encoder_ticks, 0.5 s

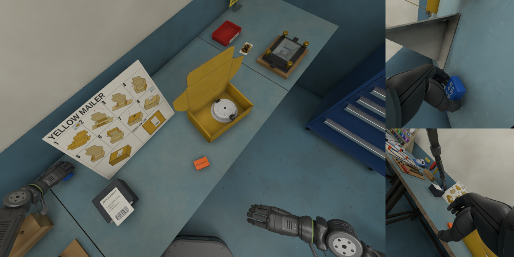R joints 11 66 -23 118 116 -50 -62, 399 -177 166, 9 43 -90, 19 88 44, 50, tips 12 8 104, 18 70 105, 3 71 105, -10 70 103, -23 73 92. L joints 46 65 -72 45 146 -30 -115, 538 593 14, 34 36 -87, -73 68 -1, 44, tips 13 -12 104, 17 -70 105, 3 -67 106, -10 -68 102, -23 -64 92. Torso joints 734. Base. Camera 443 12 800, 38 4 -93, 4 -100 -3
2175,2801,1781,3394,3372,1475,1342,50,12,8,104,18,70,105,3,71,105,-10,70,103,-23,73,92,2570,2785,1224,2565,3708,1708,735,44,13,-12,104,17,-70,105,3,-67,106,-10,-68,102,-23,-64,92,734,0,0,2048

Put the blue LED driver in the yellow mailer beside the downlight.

2177,2800,1780,3394,3371,1475,1344,49,12,8,104,18,70,105,3,71,105,-10,71,103,-23,73,92,2571,2783,1222,2561,3706,1706,736,21,14,-30,101,17,-62,105,3,-60,104,-10,-61,102,-23,-63,92,734,0,0,2048
